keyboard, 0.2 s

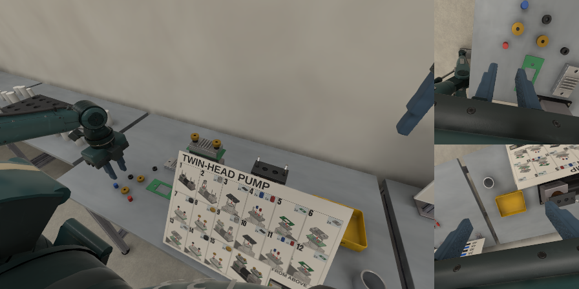R 294 132 170, 0 100 0, -88 0 48, 110. L -317 451 402, -1 100 0, 43 0 90, 28. Base. Head 29 40. Camera 609, 0 64 76, 100 0 0

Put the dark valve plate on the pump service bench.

L> d18 r44 w4
